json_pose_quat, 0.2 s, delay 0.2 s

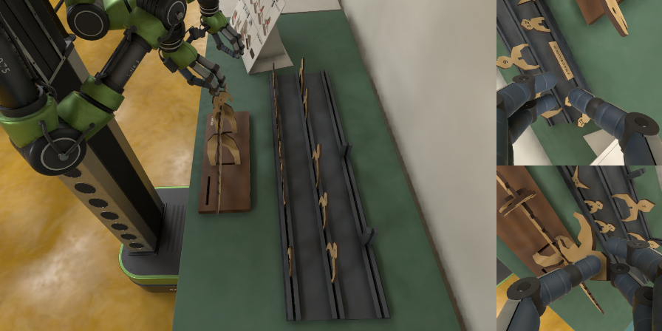R 313 -7 279, 50 -5 -86, 78 -41 48, 0, tips 0 10 135, 12 32 147, -12 21 150. L 353 277 184, 44 -30 -85, -67 52 -53, 11, tips 0 -1 140, 12 -29 147, -12 -29 147. Base. Camera 451 -653 810, -6 59 -80, 100 0 -7
{"right": {"position": [0.313, -0.007, 0.279], "rotation": [0.164, 0.813, 0.520, 0.205], "gripper": 0.000, "thumb": [0.000, 0.010, 0.135], "index": [0.012, 0.032, 0.147], "middle": [-0.012, 0.021, 0.150]}, "left": {"position": [0.353, 0.277, 0.184], "rotation": [0.135, -0.429, 0.861, -0.240], "gripper": 0.011, "thumb": [0.000, -0.001, 0.140], "index": [0.012, -0.029, 0.147], "middle": [-0.012, -0.029, 0.147]}, "base": [0.000, 0.000, 0.000]}

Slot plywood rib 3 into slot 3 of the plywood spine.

{"right": {"position": [0.296, 0.091, 0.269], "rotation": [0.174, 0.904, 0.382, 0.081], "thumb": [0.000, 0.014, 0.133], "index": [0.012, 0.033, 0.147], "middle": [-0.012, 0.010, 0.147]}, "left": {"position": [0.365, 0.351, 0.158], "rotation": [0.163, -0.574, 0.774, -0.209], "middle": [-0.012, -0.030, 0.147]}}
